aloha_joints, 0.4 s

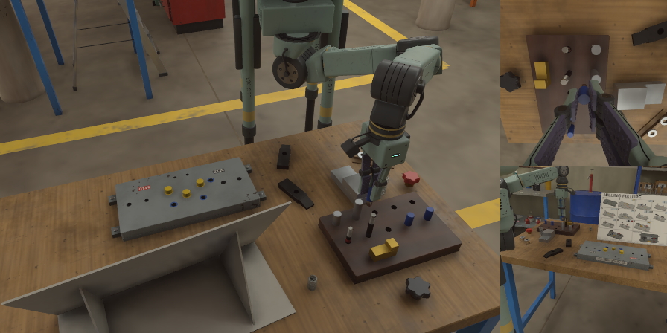R joints -55 108 76 86 73 105 40, 750 83 134, 1 0 -100, -97 -25 -1, 14. Torso joints 560. Base. Camera 1359 -197 731, -76 3 -65, 6 100 -2
[-0.958, 1.885, 1.320, 1.504, 1.269, 1.825, 0.691, 0.11, 0.560, 0.000, 0.000, 0.000]

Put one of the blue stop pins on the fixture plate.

[-0.905, 1.902, 1.278, 1.706, 1.194, 1.798, 0.423, 0.06, 0.558, 0.000, 0.000, 0.000]
